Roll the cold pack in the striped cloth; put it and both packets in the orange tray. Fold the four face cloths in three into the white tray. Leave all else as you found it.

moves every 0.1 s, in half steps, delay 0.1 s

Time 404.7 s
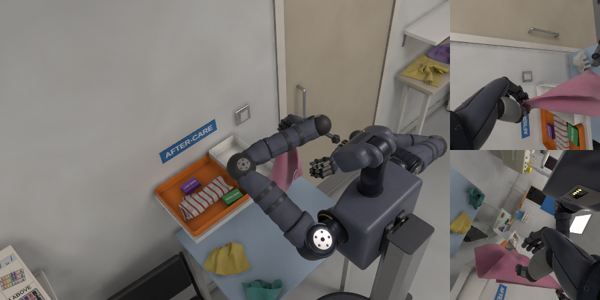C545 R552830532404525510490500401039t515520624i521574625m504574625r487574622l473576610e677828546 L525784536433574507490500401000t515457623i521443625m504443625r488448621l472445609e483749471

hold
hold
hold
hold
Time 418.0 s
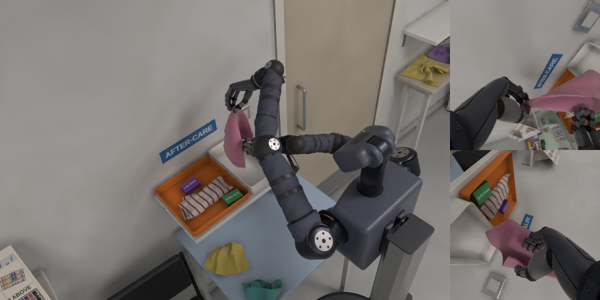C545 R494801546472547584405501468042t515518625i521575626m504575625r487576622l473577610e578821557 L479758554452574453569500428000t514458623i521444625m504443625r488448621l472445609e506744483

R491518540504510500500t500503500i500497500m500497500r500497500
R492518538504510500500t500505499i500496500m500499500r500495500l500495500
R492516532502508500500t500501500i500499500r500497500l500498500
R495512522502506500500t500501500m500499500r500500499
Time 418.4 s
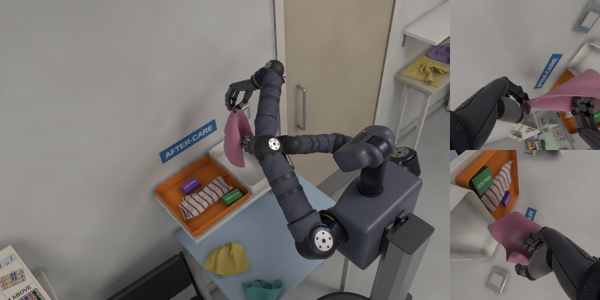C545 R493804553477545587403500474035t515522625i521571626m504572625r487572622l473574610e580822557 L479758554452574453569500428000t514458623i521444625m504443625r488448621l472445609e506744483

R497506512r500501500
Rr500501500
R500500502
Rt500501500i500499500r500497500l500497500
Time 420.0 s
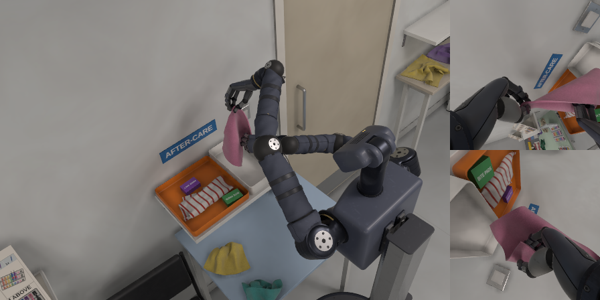C545 R492806557480544587403501477020t515530624i521564625m504566625r487563622l473565610e581823558 L479758554452574453569500428000t514458623i521444625m504443625r488448621l472445609e506744483

Rt500503500i500498500
Rt500496501i500502500m500501500
Rt500502500i500499500m500499500r500499500
Rt500499501m500497501r500502500l500502500
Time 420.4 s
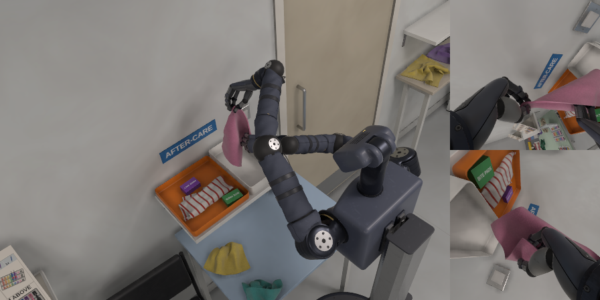C545 R492806557480544587403501477016t515533624i521563625m504565625r487560622l473562610e581823558 L479758554452574453569500428000t514458623i521444625m504443625r488448621l472445609e506744483

Rt500501500i500500501m499500500r500500499l499500500
Rt500506498i500497499m500498499r500498500l500498500
Rt500499500i500499500m500498500r500501500l500501500
Rt500500501i500497500m500496500r500500501l500500499
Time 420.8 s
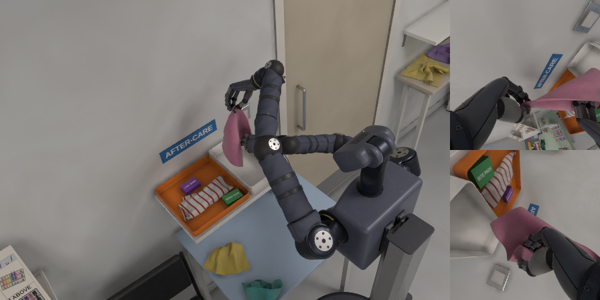C545 R492806557480544587403501477013t515535623i521562625m504564625r487560621l472562610e581823558 L479758554452574453569500428000t514458623i521444625m504443625r488448621l472445609e506744483

Rt500499500i500500501m500501500r500498500l500498500
Rt500506498i500497499m500500499r500496500l500496500
Rt500501500i500499500m500499500r500496500l500496500
Rt500503500i500498499m500497500r500497500l500497500
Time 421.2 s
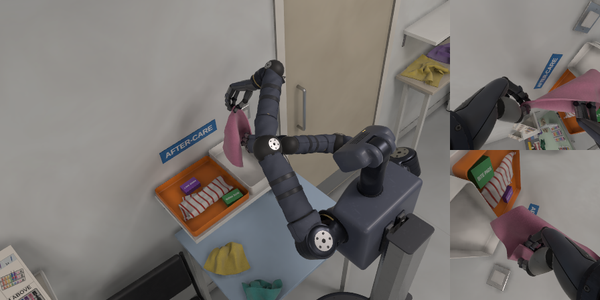C545 R492806557480544587403501477010t515536623i521560625m504562625r487558622l473560609e581823558 L479758554452574453569500428000t514458623i521444625m504443625r488448621l472445609e506744483

Rt501506499i500496499m500497500
Rt500499501i500498500m500498500r500501500l500501500
Rt500498501i500501501m500500501r500499500l500499500
Rt500503499i500499500m500499500r500498500l500498500
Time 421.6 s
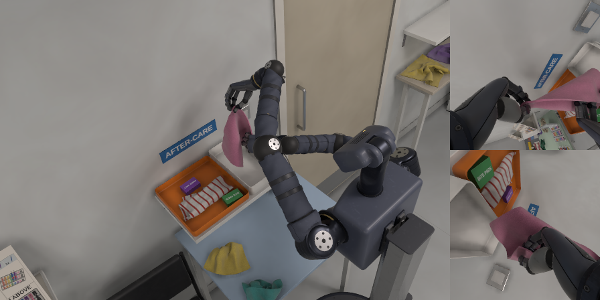C545 R492806557480544587403501477004t516539623i521557624m504559625r487556622l473558609e581823558 L479758554452574453569500428000t514458623i521444625m504443625r488448621l472445609e506744483

Rt501509497i500495499m500497499l500497500
Rt501509497r500498500
hold
Ri499496498
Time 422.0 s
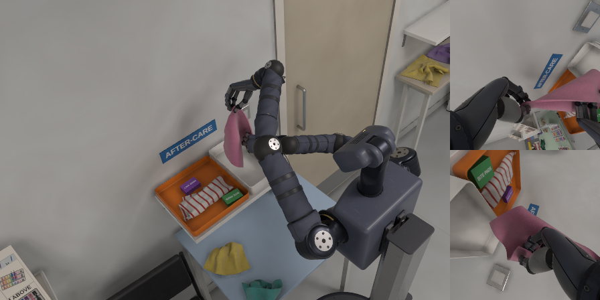C545 R492806557480544587403501477002t516540623i521556625m504558625r487554622l473555609e581823558 L479758554452574453569500428000t514458623i521444625m504443625r488448621l472445609e506744483

Rt500508497m500497499l500499500
hold
hold
hold
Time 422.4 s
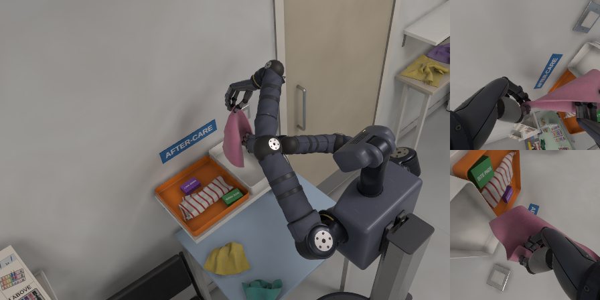C545 R492806557480544587403501477002t515540623i521556625m504557625r487553622l473554609e581823558 L479758554452574453569500428000t514458623i521444625m504443625r488448621l472445609e506744483

hold
hold
hold
hold
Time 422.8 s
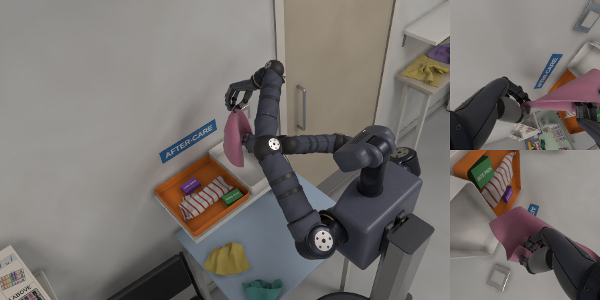C545 R492806557480544587403501477002t515540623i520556625m504557625r487553622l473554609e581823558 L479758554452574453569500428000t514458623i521444625m504443625r488448621l472445609e506744483

hold
B502500500
B512500500
B526500500
B536500499
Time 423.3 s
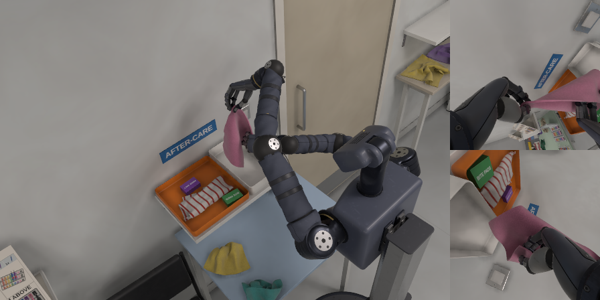C545 R491806557479544588403500477002t515540623i520556625m504557625r487553622l473554609e580823559 L478758555452574454569500428000t514458623i521444625m504443625r488448621l472445609e504744485

B538500498
B532500499
B518500499
R511492485502500502500
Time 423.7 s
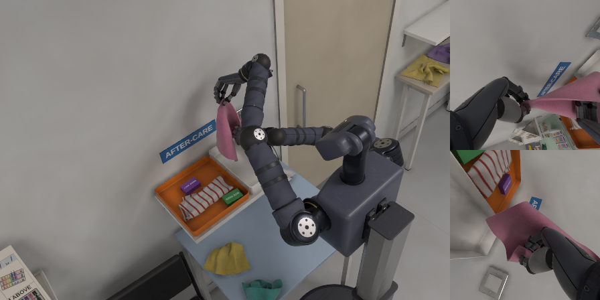C545 R480807572480545587403501477002t515540623i520556625m504557625r487553622l473554609e571823571 L466759570452574453569499428000t514458623i521444625m504443625r488448621l472445609e495744497

hold
R522486469
hold
hold
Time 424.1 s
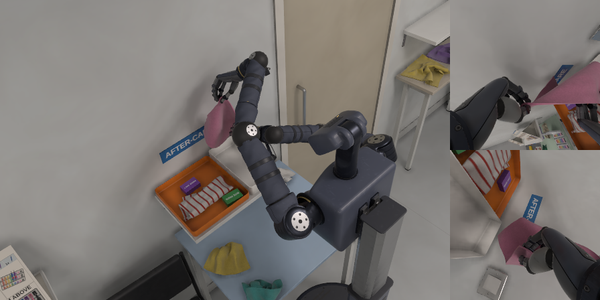C545 R480806572480544588403500477002t515540623i520556625m504557625r487553622l473554609e570823572 L467758570452574453569500428000t514458623i521443625m504443625r488448621l472445609e493742496

hold
hold
hold
hold
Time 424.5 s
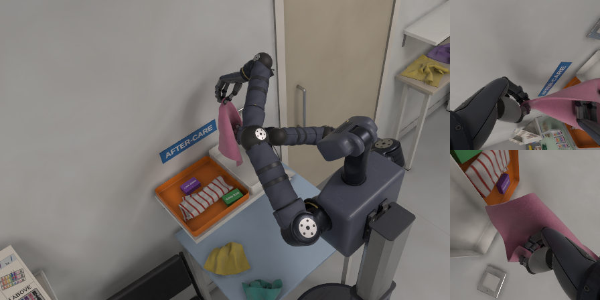C545 R481806570480543588403500477002t515540623i520556625m504557625r487553622l473554609e570823572 L468758568452574454569500428000t514458623i521444625m504443625r488448621l472445609e494744498

R507494488 L509492487
hold
hold
R498502504
